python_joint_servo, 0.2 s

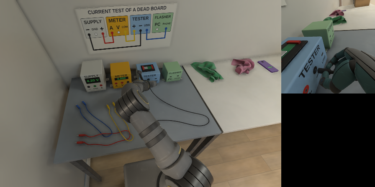R joints -35 62 -39 84 138 -20 -3, 664 -36 47, 78 4 -62, -9 -98 -17, 2, tips 15 29 91, 16 48 92, 5 38 54. Torso joints 532. Base. Camera 16 145 701, 64 -12 -75, -18 -98 0
arm.servo_j([-0.618, 1.084, -0.687, 1.474, 2.401, -0.342, -0.046])
arm.gripper.move(0.002)
arm.move_thumb(0.015, 0.029, 0.091)
arm.move_index(0.016, 0.048, 0.092)
arm.move_middle(0.005, 0.038, 0.054)
torso.move(0.532)
base.move(0.000, 0.000, 0.000)

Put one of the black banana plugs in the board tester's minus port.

arm.servo_j([-0.564, 1.070, -0.616, 1.411, 2.426, -0.436, -0.119])
arm.gripper.move(0.000)
arm.move_thumb(0.016, 0.041, 0.084)
arm.move_index(0.018, 0.035, 0.084)
arm.move_middle(0.005, 0.038, 0.053)
